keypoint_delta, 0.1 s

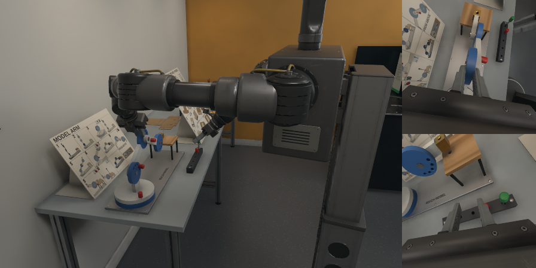R -34 565 1305, -73 69 3, 28 24 93, 34. L -268 437 1093, 12 82 56, 98 0 -21, 16. Base. Camera 679, -1 38 93, 100 2 0

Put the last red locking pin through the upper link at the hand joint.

R507530514508510501489487508 L500498499484501503515501496 B500500500
